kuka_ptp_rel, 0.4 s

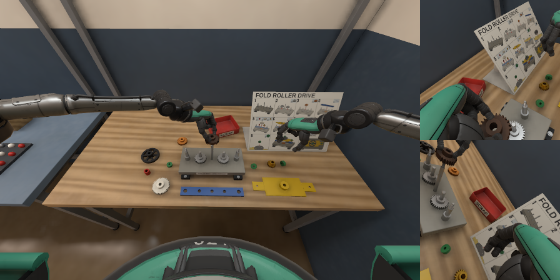R joints 100 85 -113 116 88 -41 -5, 434 -296 197, -1 0 -100, 82 58 -1, 46, tips 15 16 124, 24 77 126, 6 77 125, -10 40 66, -22 39 60. L joints 93 41 -108 103 88 -30 37, 467 -7 208, -23 -35 -91, -84 54 0, 12, tips 16 -27 124, 15 -64 125, 7 -45 62, -10 -43 56, -22 -42 51. Torso joints 369. Base. Head 0 47. Camera 90 0 605, 66 0 -75, 0 -100 0

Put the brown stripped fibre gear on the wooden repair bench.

R: PTP_REL {A1 0.01, A2 0.07, A3 0.00, A4 0.13, A5 -0.13, A6 -0.01, A7 0.11}
R: GRIP(45.7)
L: PTP_REL {A1 1.11, A2 6.02, A3 -0.92, A4 4.36, A5 1.61, A6 -0.09, A7 -3.18}
L: GRIP(0.0)
